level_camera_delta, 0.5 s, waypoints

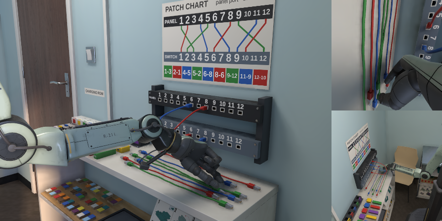R 150 377 790, 69 59 -41, 43 11 89, 16, tips 19 32 148, 20 81 150, 8 52 90, -14 48 80. Base. Camera 411, 0 20 98, 100 0 0

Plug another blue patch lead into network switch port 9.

R519493550515500485501t500500500i499501500m500500499r500500500 B500500501
